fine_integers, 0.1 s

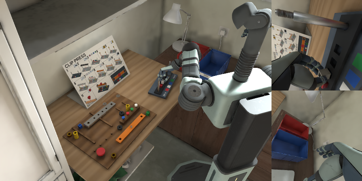R 428 -350 317, 0 0 -100, 100 0 0, 81, tips 13 -10 103, 18 89 104, 3 90 105, -11 90 102. L 515 144 55, -35 36 -86, -69 -72 -2, 13, tips 13 -25 104, 20 -51 106, 5 -51 105, -8 -36 47. Base. Camera -575 667 1091, 69 -21 -69, -30 -95 0
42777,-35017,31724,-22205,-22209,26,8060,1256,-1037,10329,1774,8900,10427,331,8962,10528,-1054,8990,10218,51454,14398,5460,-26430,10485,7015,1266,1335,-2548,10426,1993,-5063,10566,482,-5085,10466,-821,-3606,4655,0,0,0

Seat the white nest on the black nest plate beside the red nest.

42758,-35000,31729,-22211,-22212,37,8060,1251,-1032,10330,1776,8897,10428,329,8961,10529,-1056,8988,10219,51429,14424,5292,-26510,10698,7014,0,1568,-4433,9739,1808,-4051,10215,452,-4314,10101,-819,-3610,4647,8,0,1
